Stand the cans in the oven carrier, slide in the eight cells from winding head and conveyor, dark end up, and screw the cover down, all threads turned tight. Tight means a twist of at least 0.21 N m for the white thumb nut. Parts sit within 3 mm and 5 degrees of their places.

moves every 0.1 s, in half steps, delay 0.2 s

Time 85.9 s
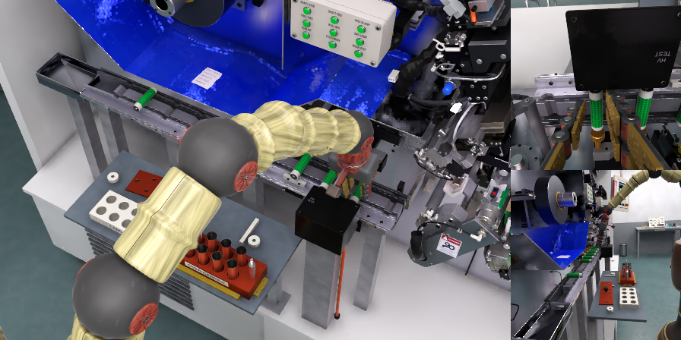C551 R550809483515596525413500550028e483683400

hold
R499500498
hold
hold
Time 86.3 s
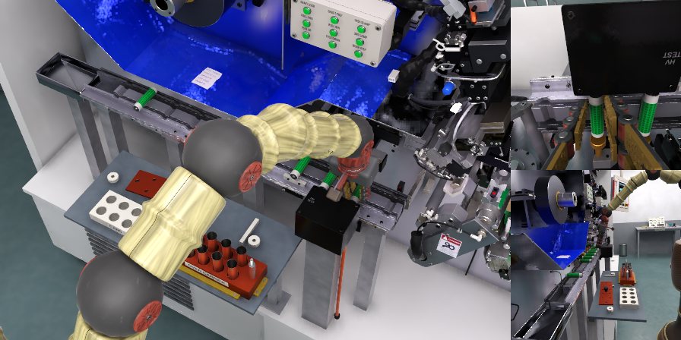C551 R550812484515596525413500550020e484685401

hold
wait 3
R499494498
hold
hold
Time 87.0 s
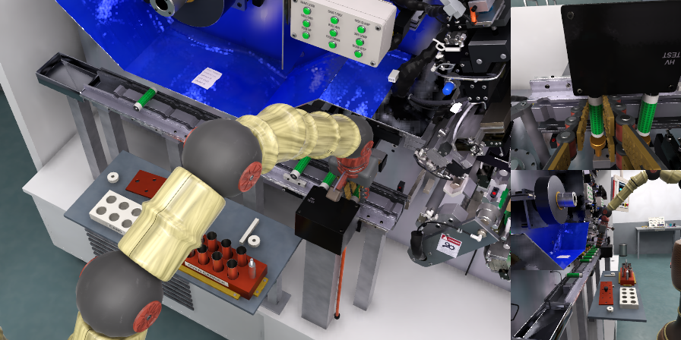C551 R550812484515596525413500550019e484685401

hold
R496472491
R492448484
R485436482501502502500
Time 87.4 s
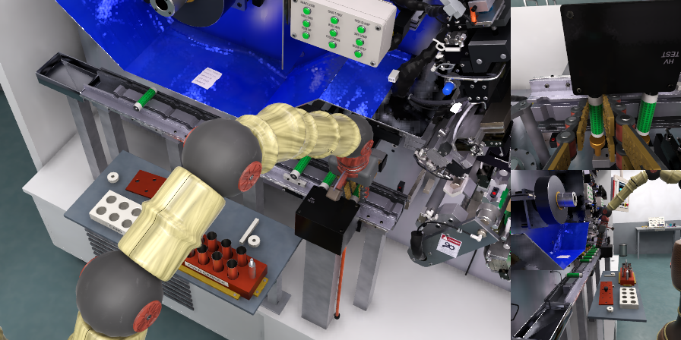C551 R550810483515596525413500550019e483684400

R474444482498506507500
R449458485494516524500
R423472489489526538500
R410476494487532545500
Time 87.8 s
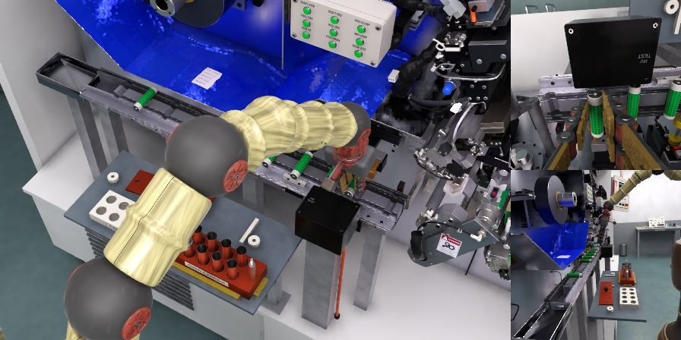C551 R543799480509597523417495555019e479677395

R405478493486534548500
R405480492488534547500
R404484490488534547500
R404490490489534549500
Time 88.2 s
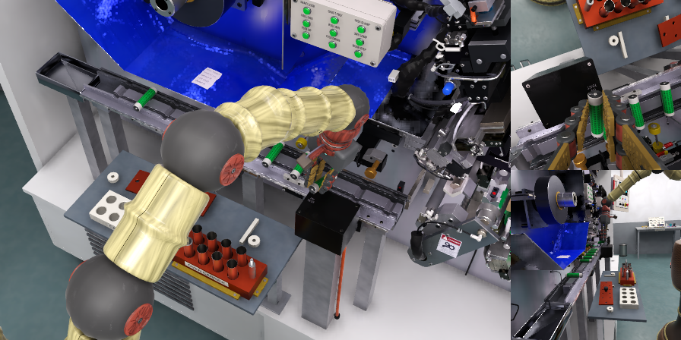C551 R524795479481597515438477575019e478676397

R407498491489532549500
R409506492489532549500
R410512494489534549500
R409522492487534550500
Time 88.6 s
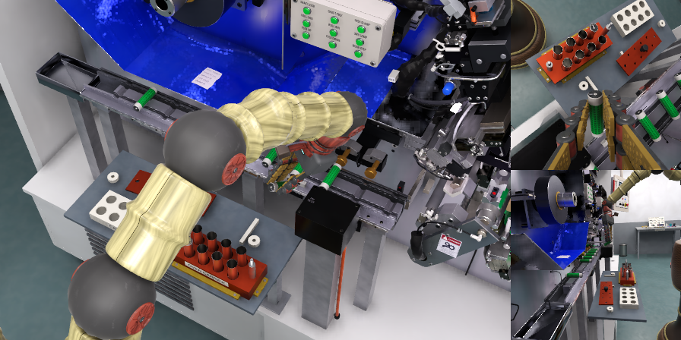C551 R503795478453587515468467589019e480678398

R411528491488534547500
R412534493488534547500
R413536491489534549500
R414540492489536549500
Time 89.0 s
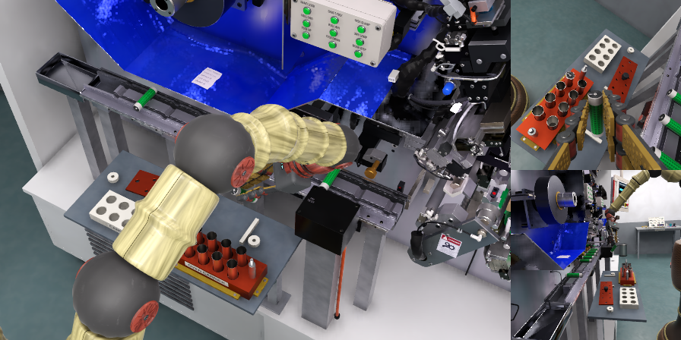C551 R484801477430568523503471596019e482683401

R418542493488536547500
R433550493488534547500
R451558495489532545500
R473554496491528538500
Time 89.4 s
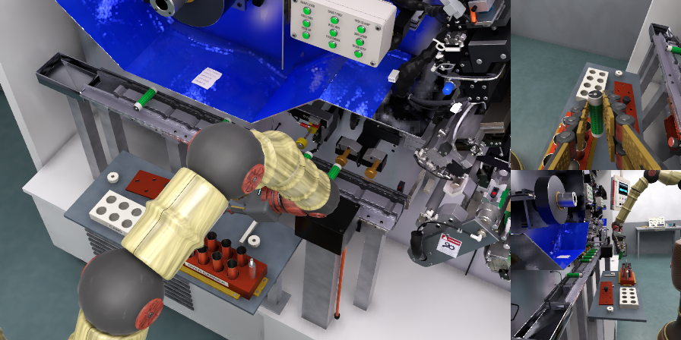C551 R467811476418544537535487593019e487693405

R490544495493520526500
R499524496497512514500
hold
R499498496
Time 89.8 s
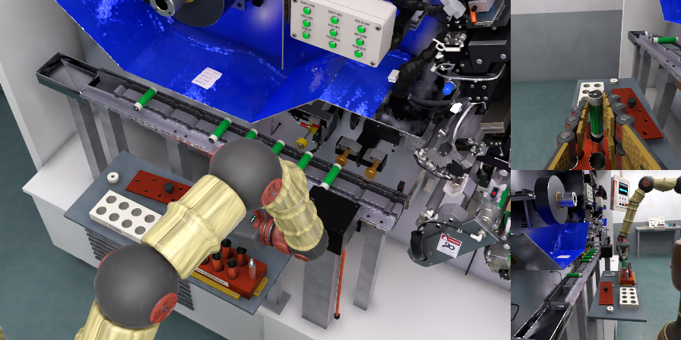C551 R464820476417529548550500587019e492705409

hold
hold
hold
R501498497
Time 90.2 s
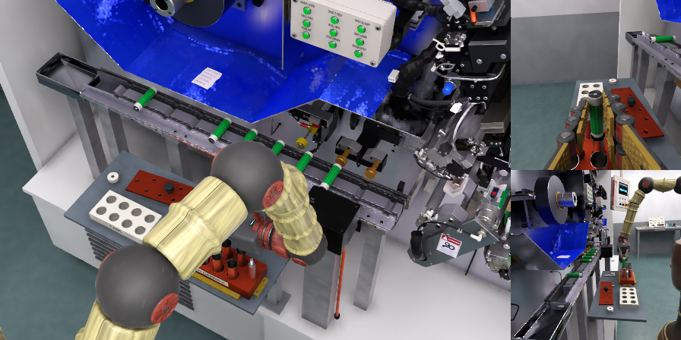C551 R463821476417529548551500586019e492705409

R499500496
R497502497
R499504496
R499506498
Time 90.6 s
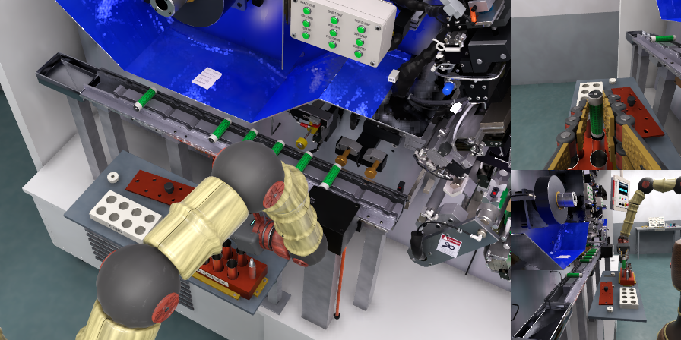C551 R463821476417529548551500586019e492706409

R501506497
R499506498
R499506496
R499508496
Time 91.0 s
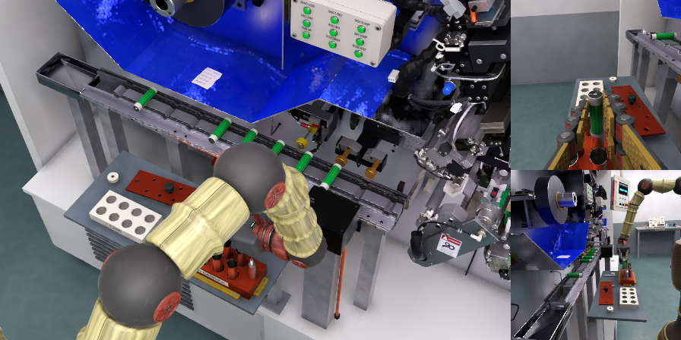C551 R463823476417529548551500586019e493708410

R501508497
R501508497
R499506498
R499506496
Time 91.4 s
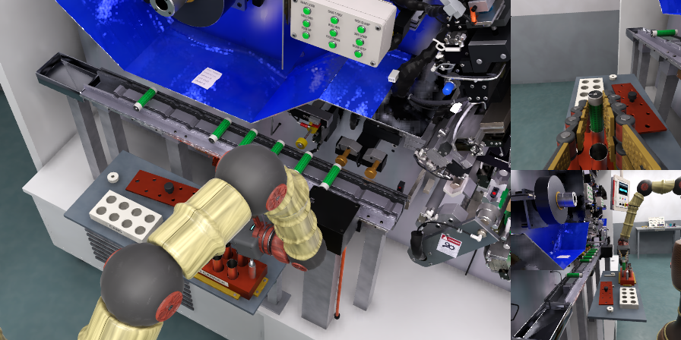C551 R463826476417529548550500586019e494710411

R499508496
R499508496
R501508497
R499508498
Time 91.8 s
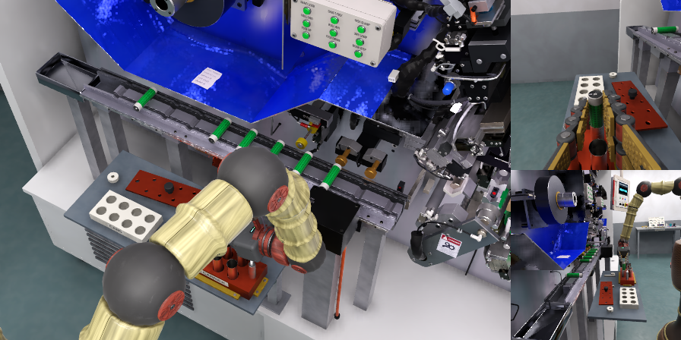C551 R463828476417529548551500586019e494712412

R499508498500500500510
R499502498500500500509
hold
hold
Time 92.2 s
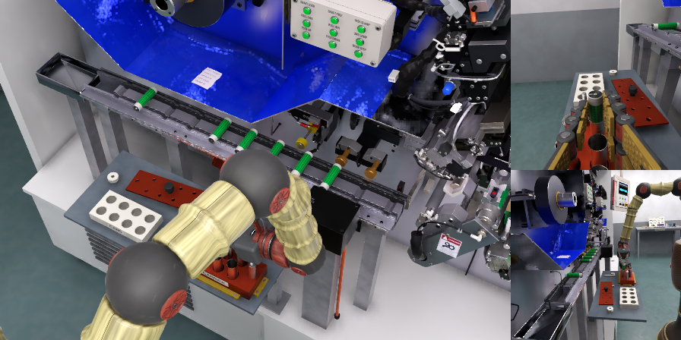C551 R463831476417529548550500586019e495714412

hold
hold
hold
hold
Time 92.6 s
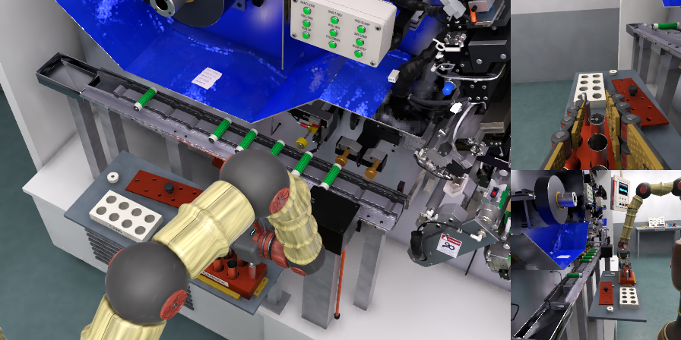C551 R463830476417529548550500586028e495714412

R500478496504492488500
R503458497506484476500
R515440499509476467500
R525438499510470460500
R545444504511466457500
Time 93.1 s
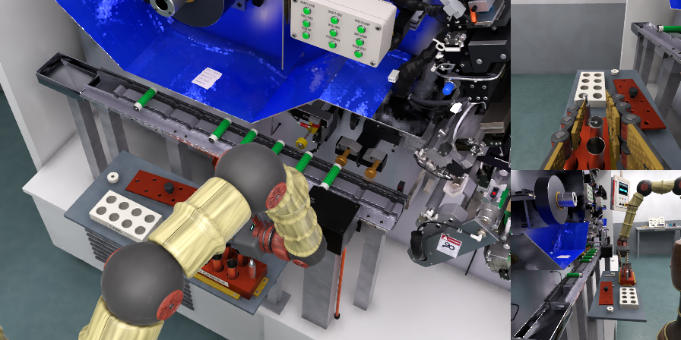C551 R464825476418537543543492590028e490703410

R559456508511466457500
R573464511511466455500
R580466512513466455500
R581468510513466455500
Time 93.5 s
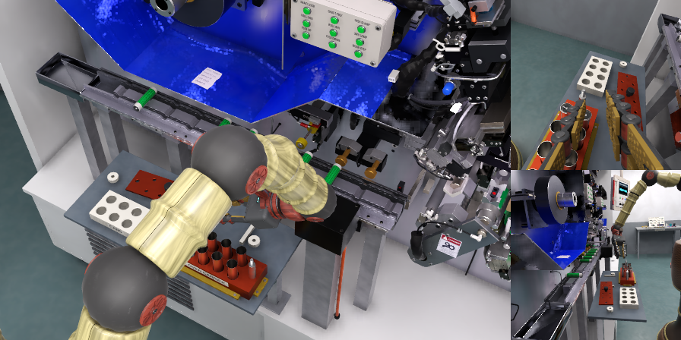C551 R474815477424559528516475596028e485691406

R581470510511468455500
R582468512511468455500
R580468512513466455500
R580468512513466455500
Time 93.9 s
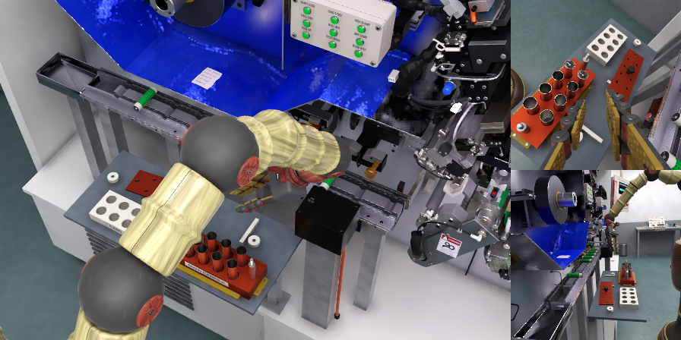C551 R492809480442580518483467593028e482685404

R582468512511468455500
R583468511513468455500
R582468512513468455500
R580470512512468453500
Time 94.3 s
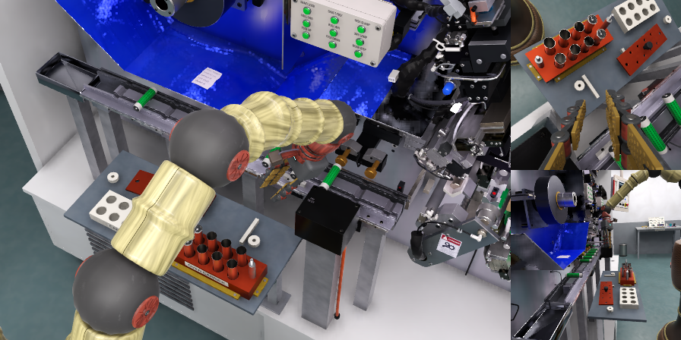C551 R509803483467593514451470582028e479680402

R579474515512468453500
R567496517511468455500
R551516521511470457500
R532526522510476464500
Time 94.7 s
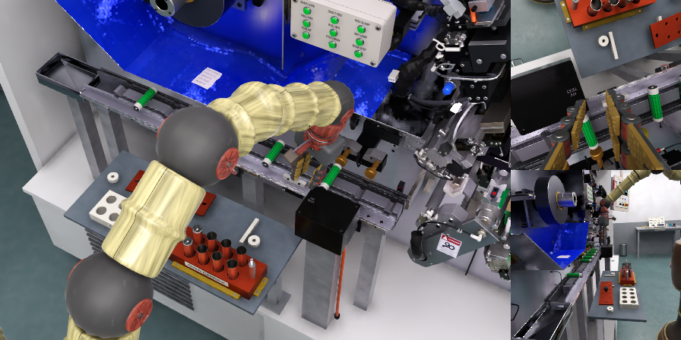C551 R526797486495598518425484564028e475677400

R517524517507482474500
R507516506503490486500
hold
hold
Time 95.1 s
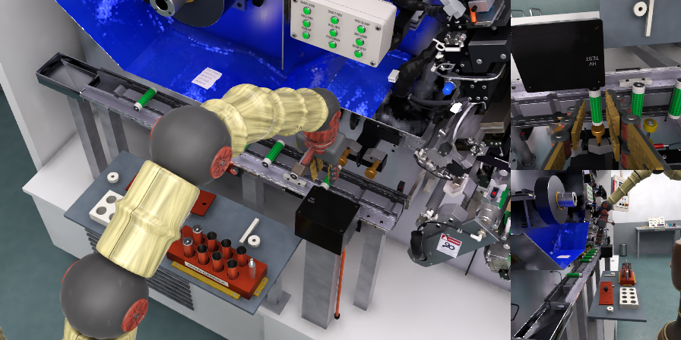C551 R533803491514596525414499550028e474679401

hold
hold
hold
R501510502
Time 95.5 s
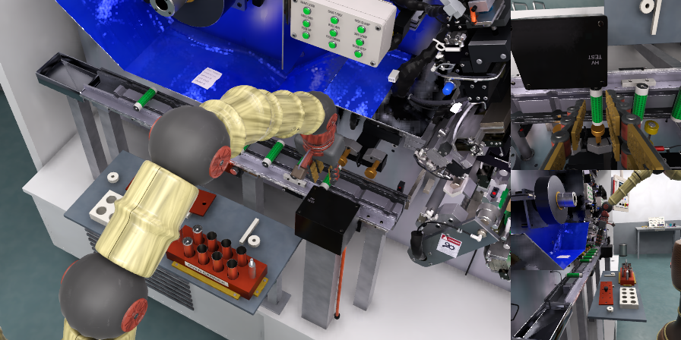C551 R533803491514596525413500550028e474678401

R502522506
R504526505
R504520505502500499472
R503516501
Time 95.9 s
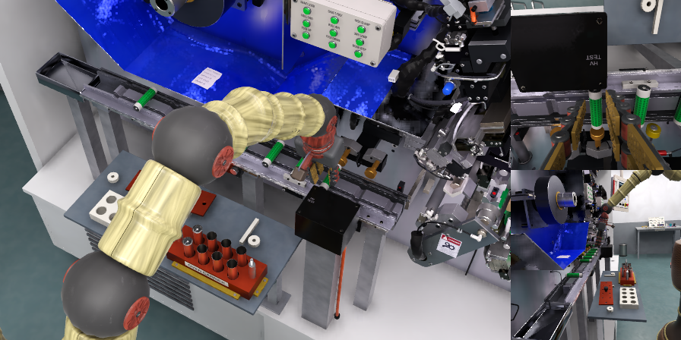C551 R533808492514596525413500550028e475681403

R502516499
R502508499
hold
hold
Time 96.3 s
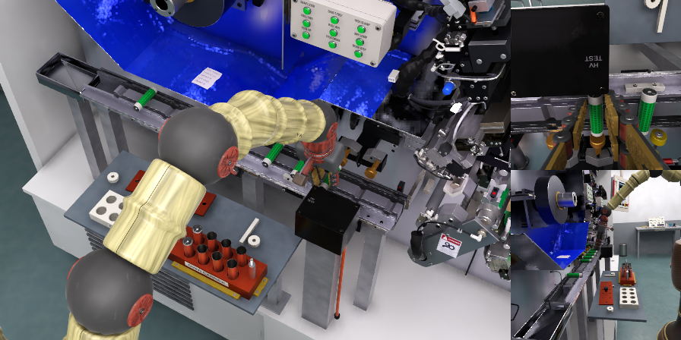C551 R534812493515596525413500550020e476683405

hold
hold
R497472493
R492450486
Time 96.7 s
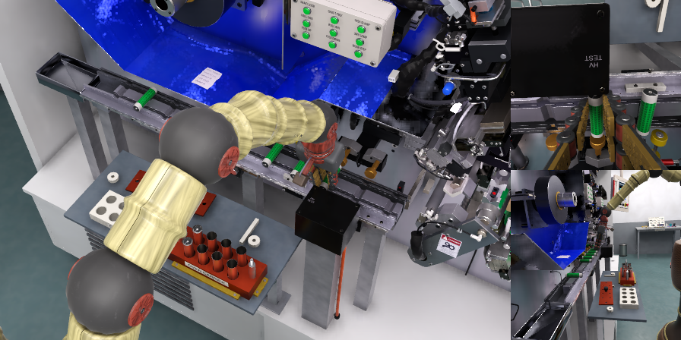C551 R534812493515596525413500550019e476683405

R486438480499502503500
R475448475497506508500
R458468473494516524500
R441490469489528538500
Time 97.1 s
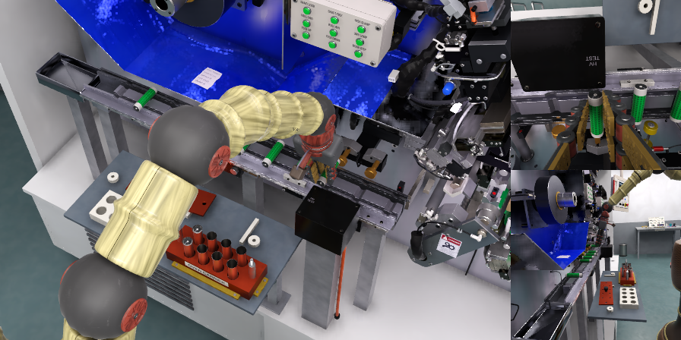C551 R531801490513596525415498552019e472677399

R431500466487532545500
R427500466488532547500
R424500463488534547500
R424502463487534550500
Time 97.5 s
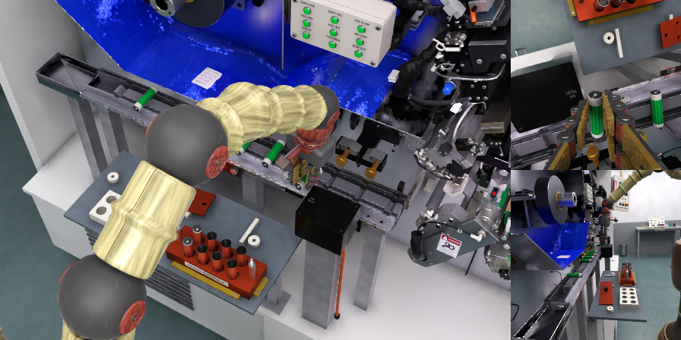C551 R517800483488598517431480570019e474676399

R424504465487534550500
R427506466489534549500
R427510466488534547500
R426512464486534548500
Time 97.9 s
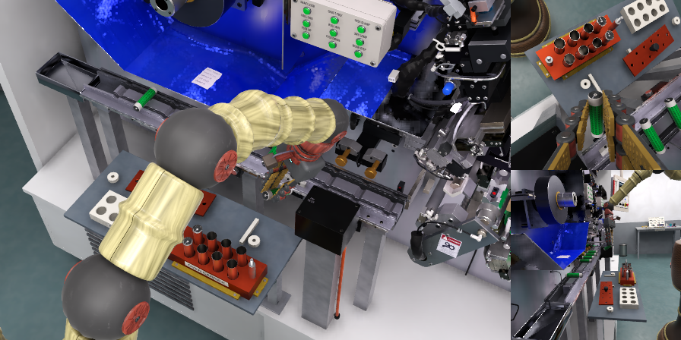C551 R501801476459590515461468586019e477677398

R427514466486534548500
R430516467489534549500
R430518467489534549500
R430520467488534547500
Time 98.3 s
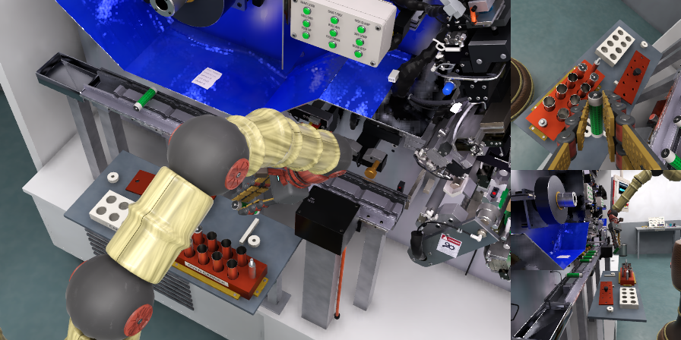C551 R485805470435573521495469595019e481681398

R432522468488534547500
R438526472488534547500
R455538479488534547500
R470546484490534547500
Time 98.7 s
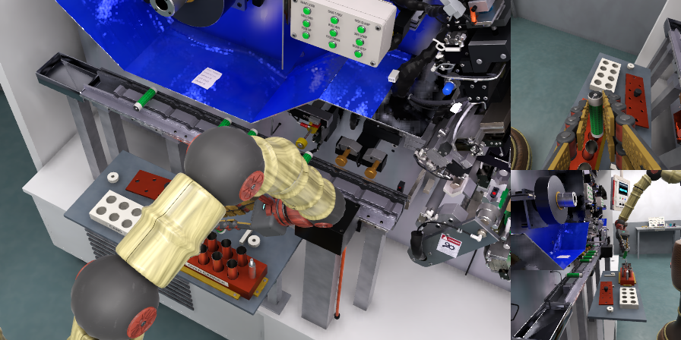C551 R471810464420550534528482594019e487688398

R484544491491528538500
R494534496495518526500
R499518496496510512500
hold
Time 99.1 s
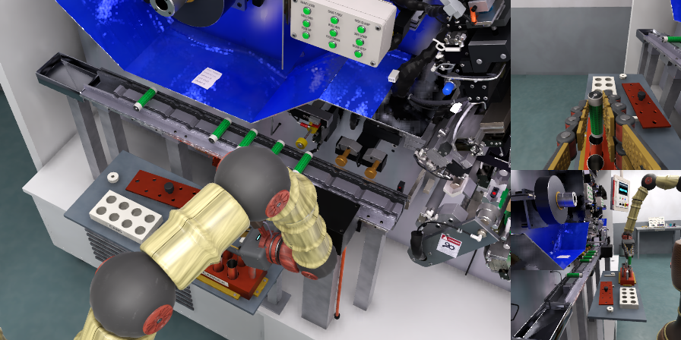C551 R467820462417530547549499587019e496702402

hold
hold
R499498498
R499500498
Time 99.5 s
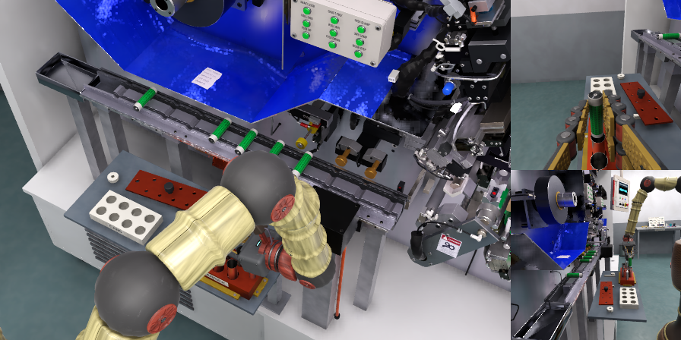C551 R467820462417529548551500586019e496703402

R500502496
R500504496
R499506496
R499508496
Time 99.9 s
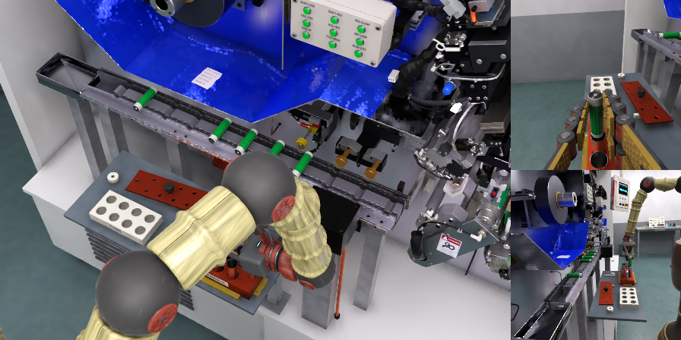C551 R467821462417529548550500586019e497704402

R499510496
R499496498499500498500
hold
hold
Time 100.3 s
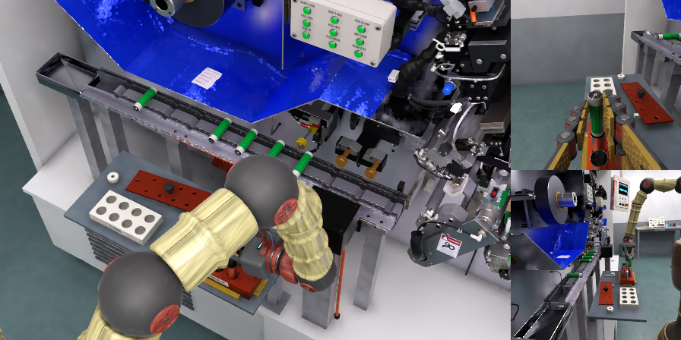C551 R467822462417528548551500586019e497705402

hold
hold
hold
R499492496
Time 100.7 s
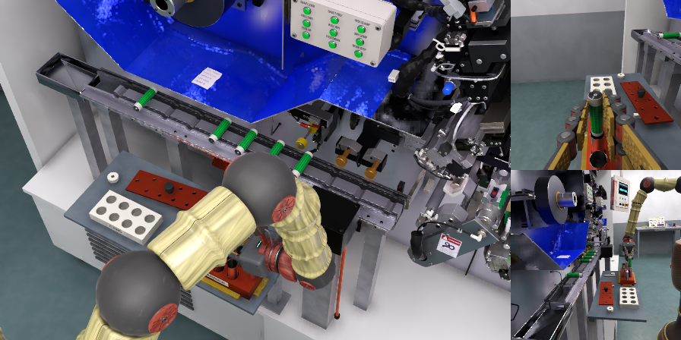C551 R467821462417529548550500586019e497704402

R499488496
R499488498
hold
hold
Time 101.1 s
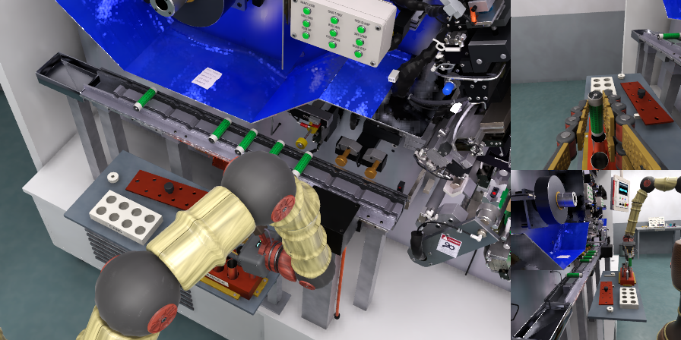C551 R467820462417529548550500586019e496703402

R501496497
hold
R505496496
R509496495
R510498494
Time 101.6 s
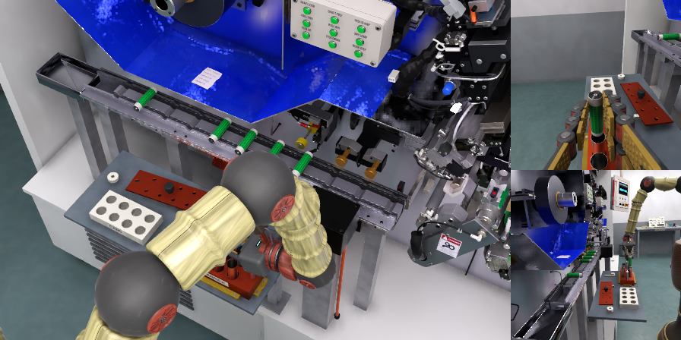C551 R467820462417529548550500586019e496703402

R505502496
R500504496
R499506496
R499506496
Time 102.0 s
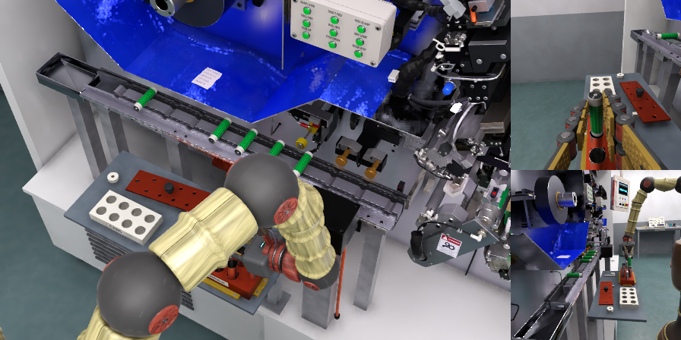C551 R469821461417529548550500586019e497704401

R499506498
R499506498
R499508498
R500508496
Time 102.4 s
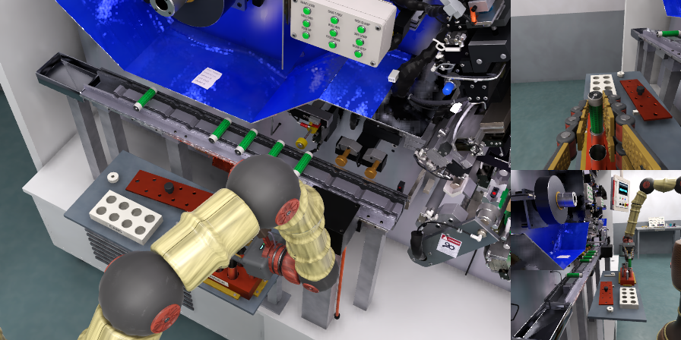C551 R468823461417529548550500586019e498705402

R500508496
R499508498
R499508498
R499508498
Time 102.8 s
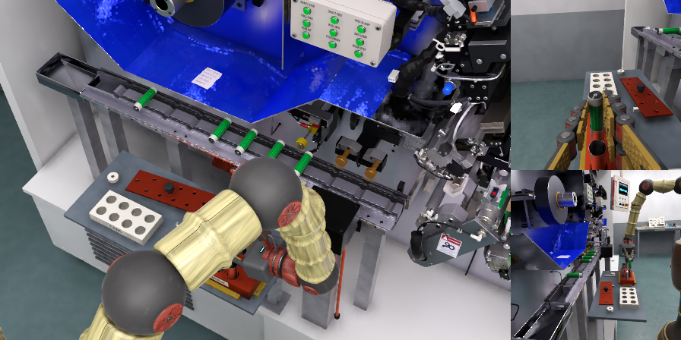C551 R468826461417529548550500586019e499708403

R500508496
R500508496
R499508498
R499508498
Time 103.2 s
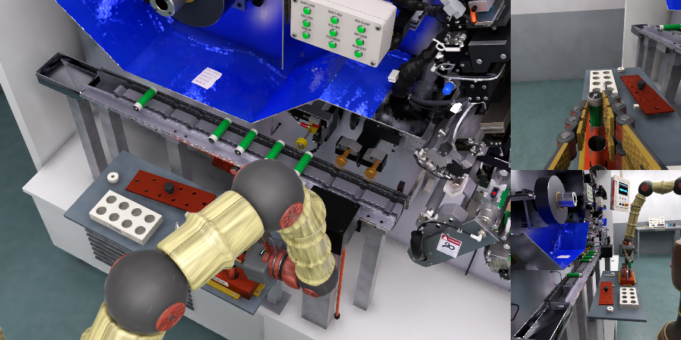C551 R469828461417529548550500586019e500710403

R499508498
R500506496500500500510
R499504496500500500509
R499500498
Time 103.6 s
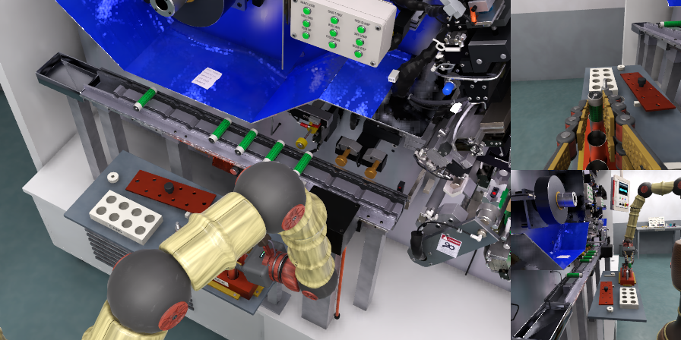C551 R468831461417529548550500586019e500712404

hold
hold
hold
hold
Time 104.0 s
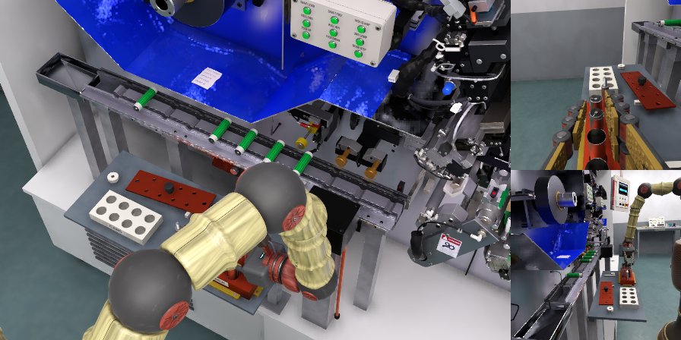C551 R468831462417529548550500586028e501712404

hold
R500478496504492488500
R501460497506484476500
R508446503509476467500
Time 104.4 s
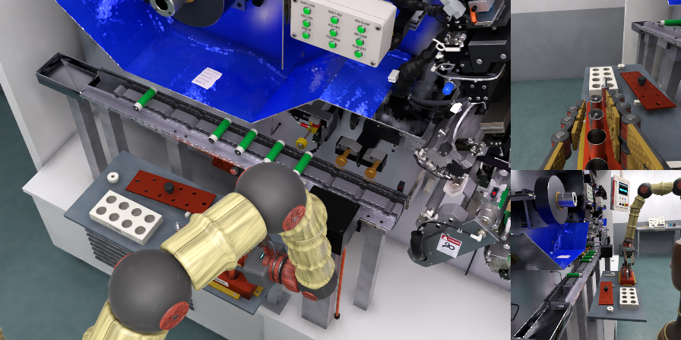C551 R468830461417531547548498587028e499710404

R514444508510470460500
R528446517513468455500
R537454524513468455500
R547460533513468455500
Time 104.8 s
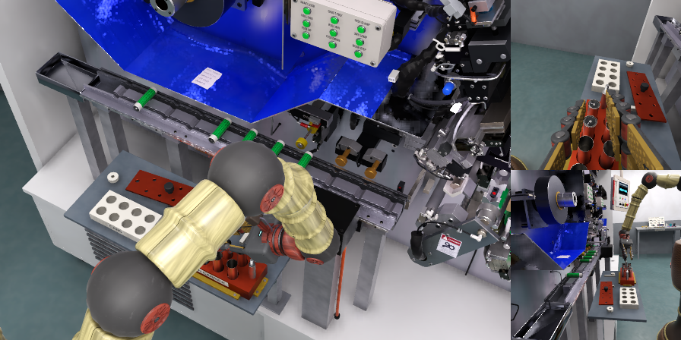C551 R472819464421552534527480594028e489693401

R553466538511468455500
R556468539511468455500
R556468539513468455500
R556468539513468455500
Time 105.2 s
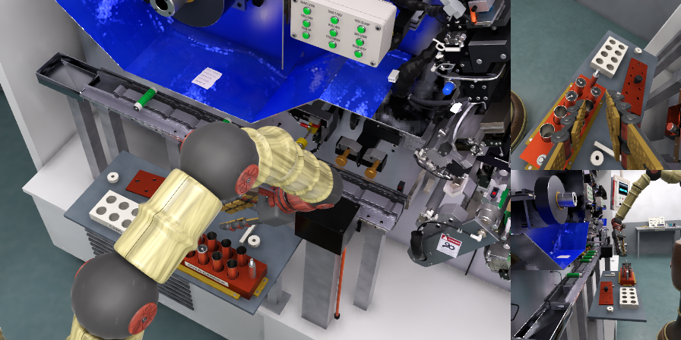C551 R483812472436574522495468594028e482684401

R556468539513468455500
R556468539513468455500
R556468541512470453500
R556470541512470453500
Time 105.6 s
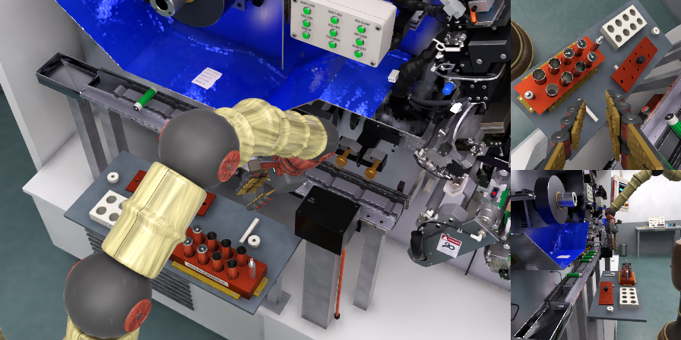C551 R495806481460590517461467586028e475679401

R554470539513468455500
R553474538513468455500
R551480538513468455500
R544500537513470455500
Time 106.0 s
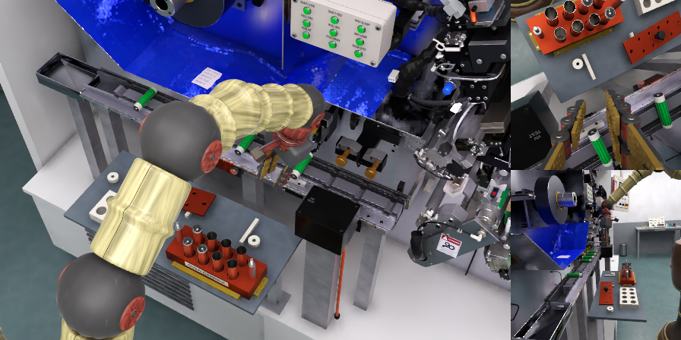C551 R507800491488597519433478571028e470676401

R536520533513472455500
R522528524510476464500
R512524515508484476500
R505514502504492488500
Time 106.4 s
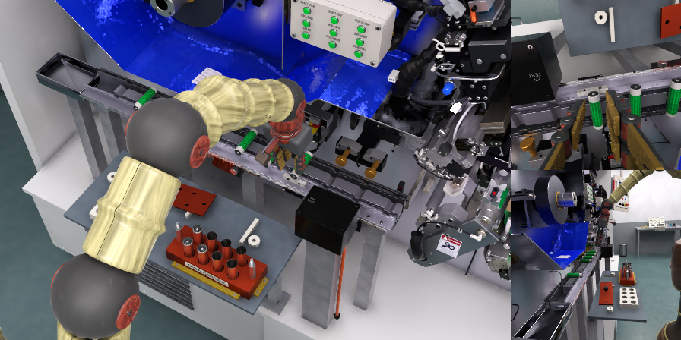C551 R515802499513595527415496553028e466677403

R500504496
hold
hold
hold
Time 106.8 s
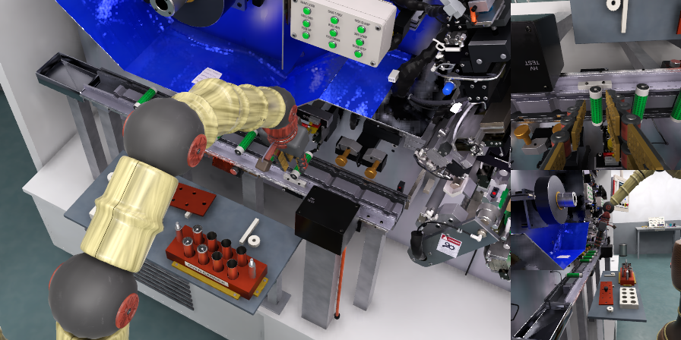C551 R516804500517594529413500550028e465677403

hold
R499498496
R499500496
hold
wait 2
